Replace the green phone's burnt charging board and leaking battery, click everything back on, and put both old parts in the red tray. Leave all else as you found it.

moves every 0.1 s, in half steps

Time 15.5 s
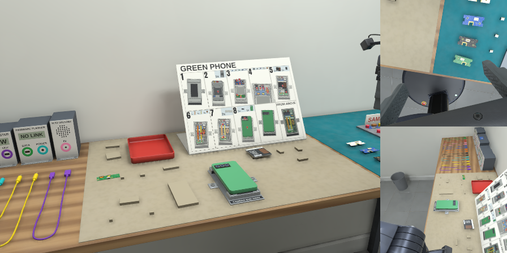C520 R626559451500600500575500567110e639462376

hold
B502502500
B509508500
B518515500
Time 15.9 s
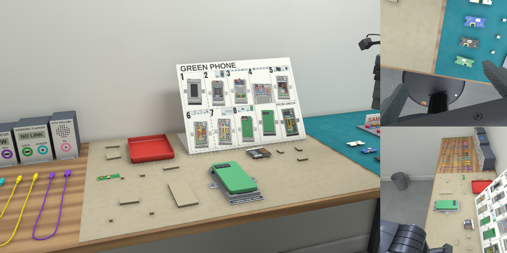C520 R625559451500600500575500567110e637462376

R496500500 B526523500
B533529500
B539534500
B544538500
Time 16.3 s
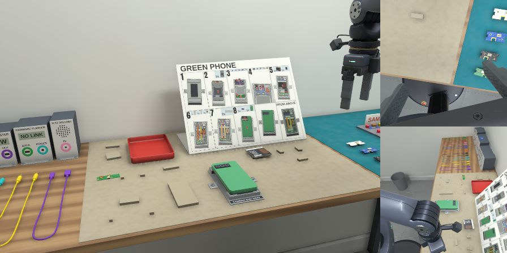C520 R603559454500600500575500567110e619462378

B548541500
B549542499
B548542499
B547541500
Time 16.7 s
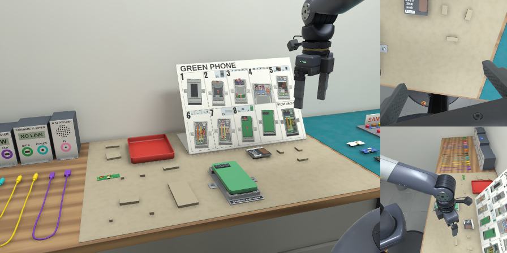C520 R575559458500600500575500566110e591462382

B544538500
B539533500
B533528500
B526523500
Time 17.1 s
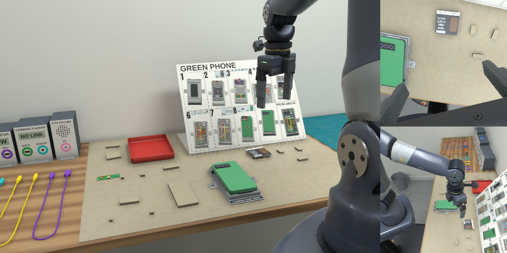C520 R555559460500600500575500566110e568462385

B518517500
B510509500
hold
hold
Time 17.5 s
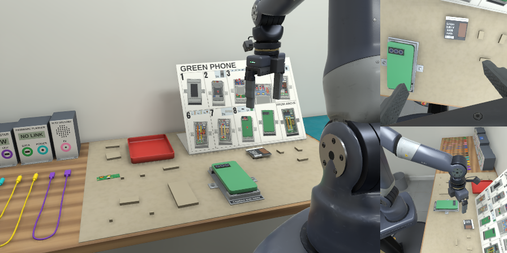C520 R548559461500600500575500566110e561462385

hold
hold
hold
R493510491500504500500
R482522477500508500500
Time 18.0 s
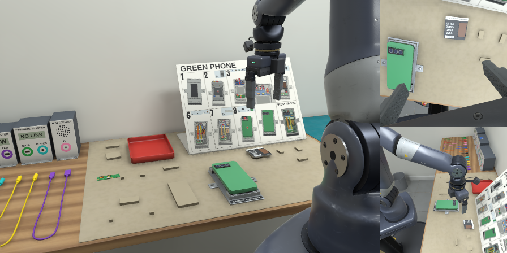C520 R548560460500600500576500566110e561462385

R467538461500516500500
R454552448500526500472
R449560442500530500500
R449562440500530500500
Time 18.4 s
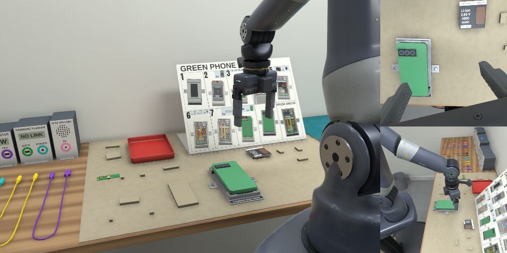C520 R538571450501600500586499551096e558462384

R449560440500530502500
R447562440500530502500
R453558446500528500500
R462552455500524500500
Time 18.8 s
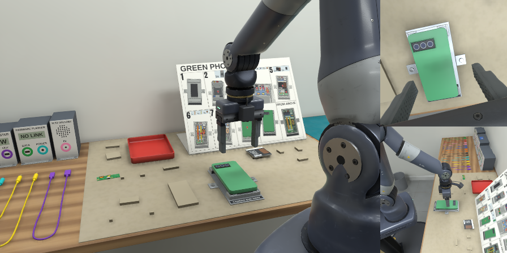C520 R527585437501600500595499531082e552463385

R480530474500514502500
hold
hold
hold
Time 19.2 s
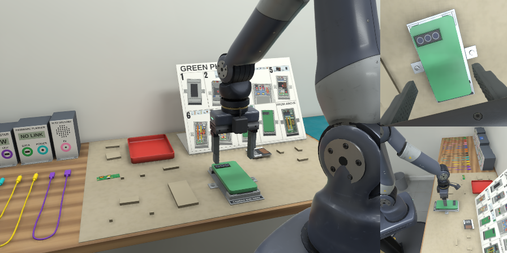C520 R524589434500600501597500525082e550464386

hold
hold
R500524502
R500546506
R500550506
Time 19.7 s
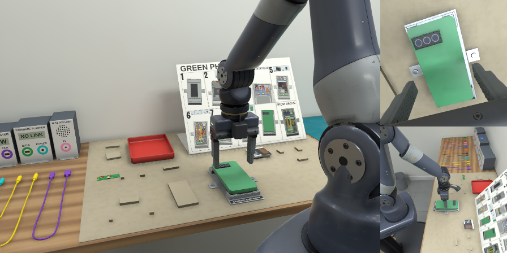C520 R524592434500600500597500525082e548466391

R500542502
R502530500
R502518500
R500508500
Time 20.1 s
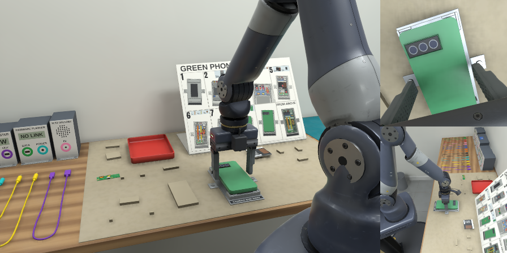C520 R524601435500600500597500525082e545469396

R500502500
hold
R502498500500502500460
R502498500500502500460
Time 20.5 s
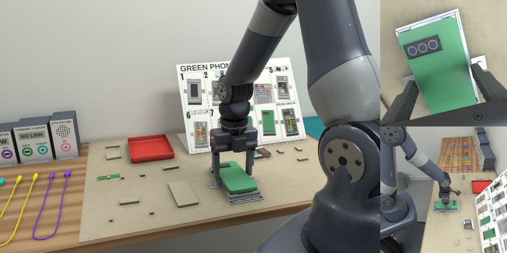C520 R524601435500600500597500524074e545469397

R500500500500500500460
R500500500500498500460
R500500500500500500490
R500500500500500500490
R500500500500498500490
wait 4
R500486500
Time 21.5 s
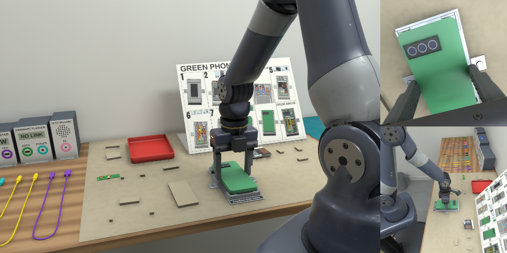C520 R524601435500600500597500525071e545469397

R504472500
R527470506
R551478512
R572488518
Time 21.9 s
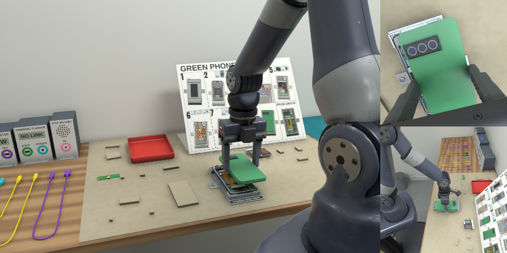C520 R532595437500600500597500525071e550466393

R584494523
R588498523
R588502523
R584516521
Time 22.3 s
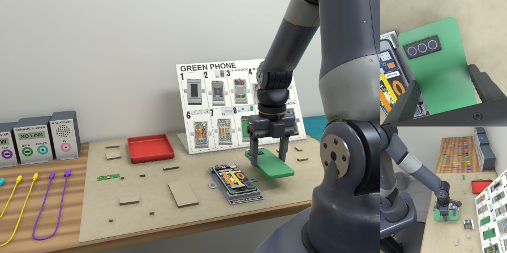C520 R551595442500600500597500525071e558466394

R574530518
R547538512
R521538506
R504530502
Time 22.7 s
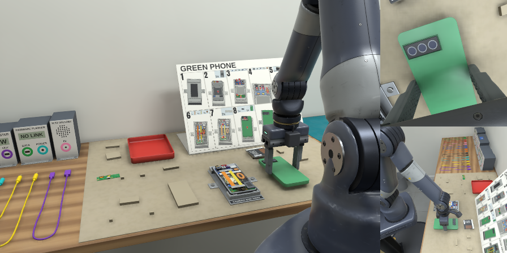C520 R559604444500600500597500525071e562469403

R500520500
R500510500
hold
hold
R500500498500500500510
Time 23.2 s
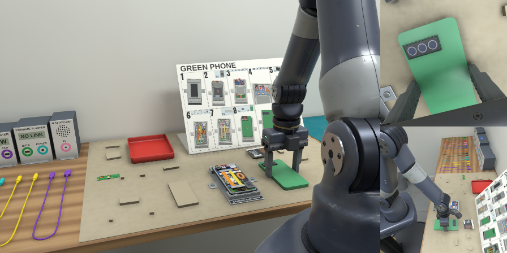C520 R559605444500600500597500525071e562471405

R500500498500500500509
hold
hold
R500492500
